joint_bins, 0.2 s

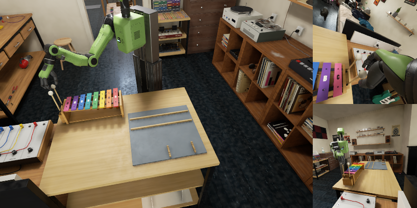R joints 53 -11 81 -98 -11, 674 -45 270, 0 0 -100, 95 30 0, 41, tips 14 19 124, 24 74 125, 6 74 125, -10 42 61. Torso joints 724. Base. Camera 894 1133 981, -51 -53 -68, -70 72 -3

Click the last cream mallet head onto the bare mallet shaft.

129 128 128 127 128 109 128 128 128 128 128 128 128 128 128 128 127 131 128 128 128 128
